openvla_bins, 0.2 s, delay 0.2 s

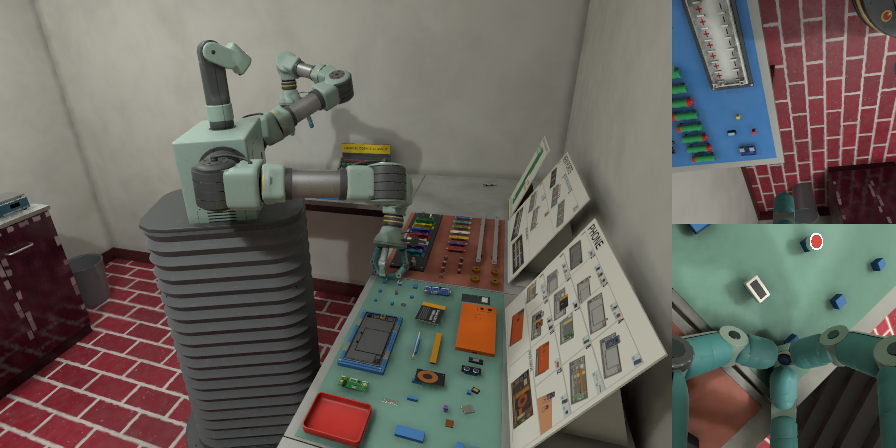R 141 156 1176, -14 99 -5, -98 -15 -14, 11, tips 0 -13 133, 12 7 133, -12 6 133. L -170 -383 1647, 6 91 41, 4 41 -91, 142, tips 0 82 147, 71 -41 147, -71 -41 147. Base. Camera 1450, -6 -91 -42

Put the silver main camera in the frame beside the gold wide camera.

128 128 128 128 128 128 0 128 128 128 128 128 128 128 128 128 128 128 128 128 128 128 255 128 128 128 128 128 128 128 128 128 128 128 128
